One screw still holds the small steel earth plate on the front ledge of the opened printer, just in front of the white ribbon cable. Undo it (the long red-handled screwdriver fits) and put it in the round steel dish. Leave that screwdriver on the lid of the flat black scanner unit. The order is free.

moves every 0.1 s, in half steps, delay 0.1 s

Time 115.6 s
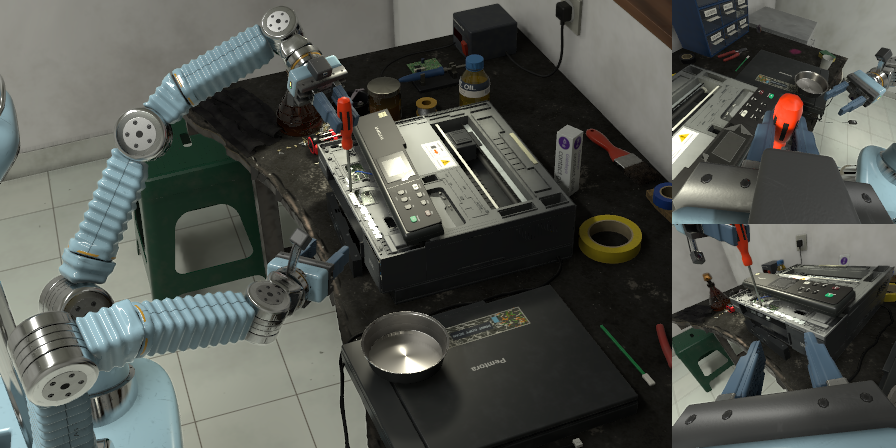C538 R476784596540524588591500458048e388747503 L486757648547539421414500449024e391767666

hold
L498500499
hold
hold
hold
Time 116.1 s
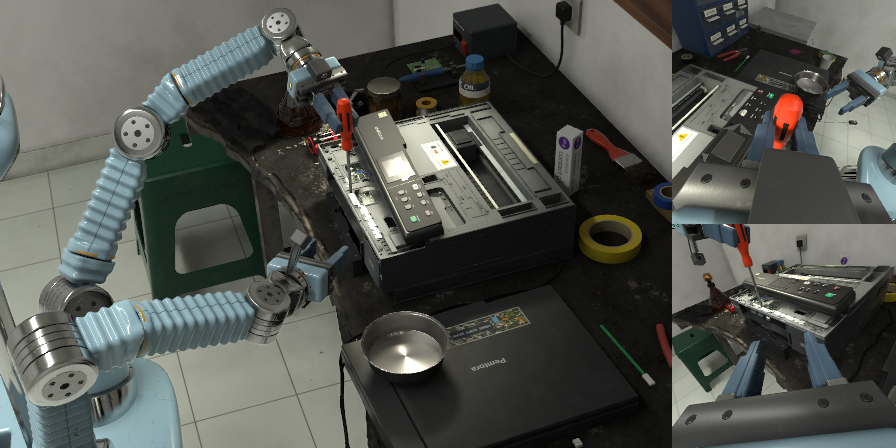C538 R476784596540524588591500458048e388747503 L486757648547539421414500449024e390766667

L498504499500490500500
L499508502500476500500
L500508500500454500500
L503508499500434504500
L504508500502416505500
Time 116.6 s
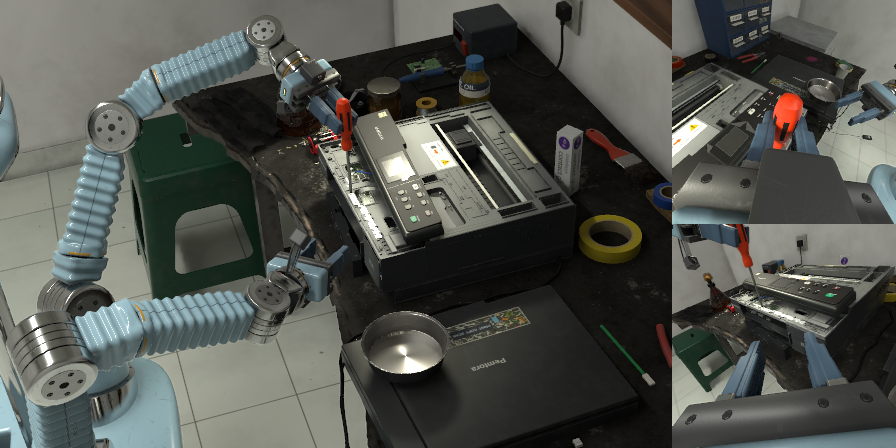C538 R476784596540524588591500458048e388747503 L486757648563537432427501432024e379760665

L504508502501410507500
L500508504499416506500
L498508504500428504500
L498508504498440504500
L496508503498450504500
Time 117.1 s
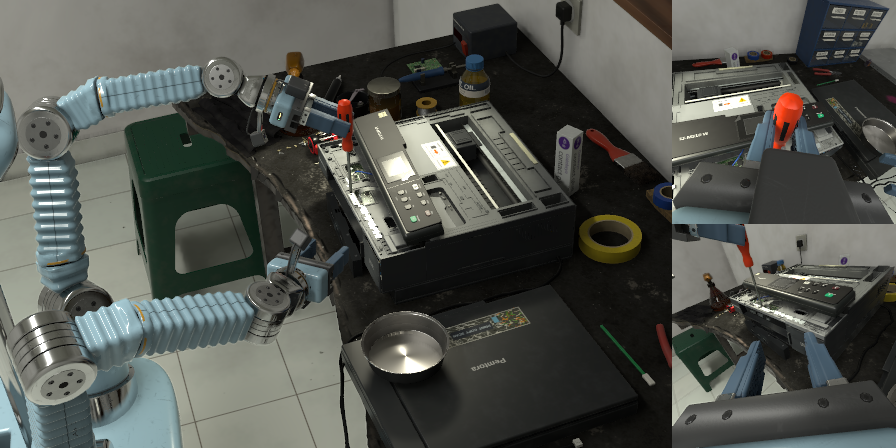C538 R476784596540524588591500458048e388747503 L487757648592538488486501401024e355748648

L498508504496454505500
L498508504497454505500
L498508504497454505500
L498508504496452505500
L496510503496446505500
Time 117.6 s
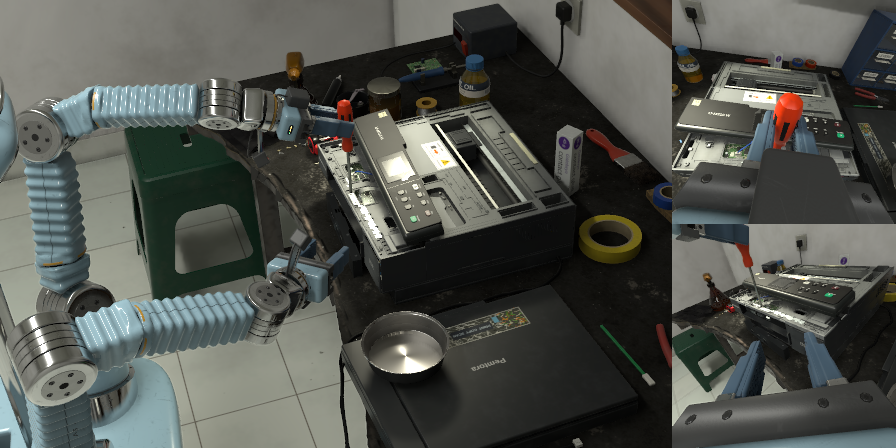C538 R476784596541524588591500458048e388747503 L487757649590537524525502403024e355748645

L496510505495436502500
L496508505496430500500
L496510505496426500500
L498508504496426500500
L498508504496428500500
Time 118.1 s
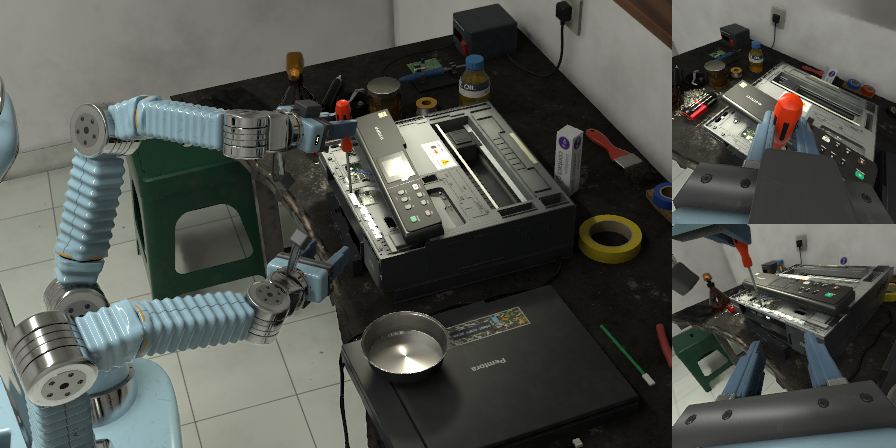C538 R476784596541524588591500458048e388747503 L486757650564538567573501431024e379754652

L499510502497442501500
L497506501498456499500
L499494502498476499500e533508458
L500482504496496500500
L501478503498536499500
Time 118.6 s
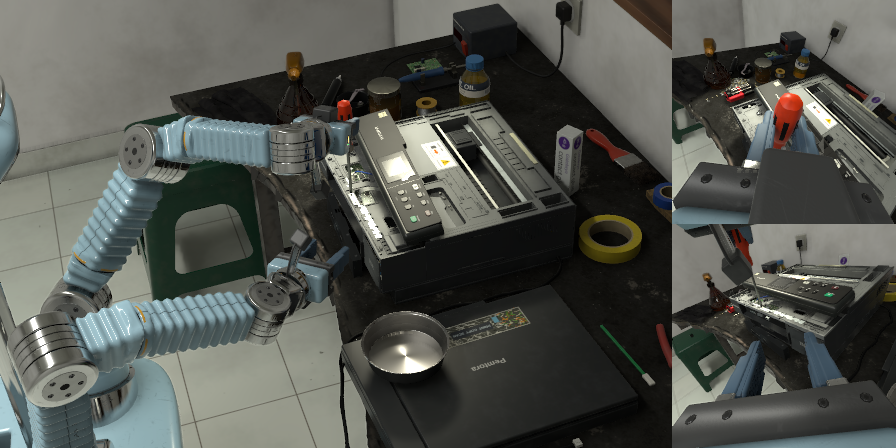C538 R477784596541524588591500458048e388747503 L486757650534538586593501463024e401760640

L501482498498574499500
L499488497498596499500
L503492495497598501500
L503494495500592500500
L501492494500582500500
